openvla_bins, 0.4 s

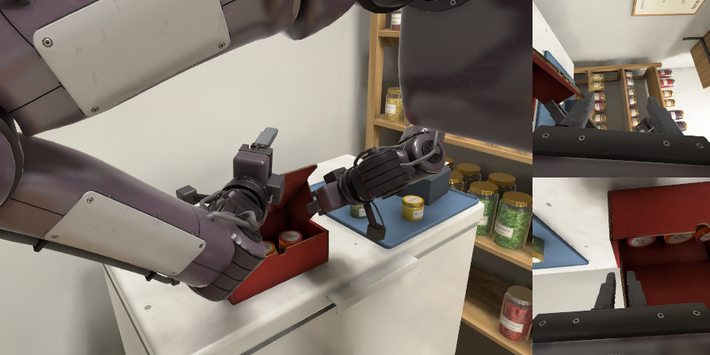R 105 59 823, -41 31 86, -83 26 -49, 16. L 5 -36 673, 26 -50 83, 4 -85 -53, 75. Base. Camera 1363, -6 -92 -40

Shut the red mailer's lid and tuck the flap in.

152 120 117 117 127 128 36 128 129 128 129 128 129 175 128 128 128
